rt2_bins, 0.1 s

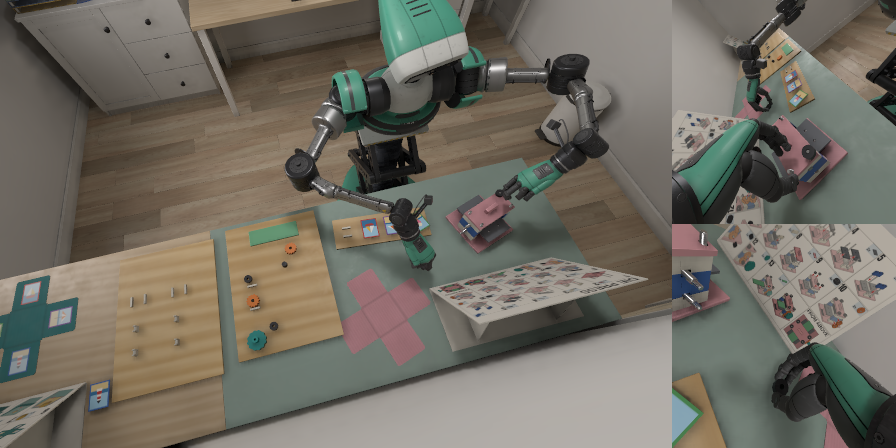R 605 -110 35, 0 0 -100, 89 46 0, 16, tips 16 31 124, 24 61 125, 5 62 125, -10 40 59, -21 40 53. L 509 211 160, 0 0 -100, -11 99 0, 34, tips 16 -22 124, 24 -71 125, 6 -72 125, -10 -41 67, -21 -39 60. Base. Camera 886 -415 1021, -43 7 -90, 24 97 -4

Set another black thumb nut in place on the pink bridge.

0 127 130 139 128 128 134 252 128 128 128 128 128 128 128 128 128 128 128 128 128 128 128 139 135 125 128 128 128 164 128 128 128 128 128 128 128 128 128 128 128 128 128 128 128 128 128 128
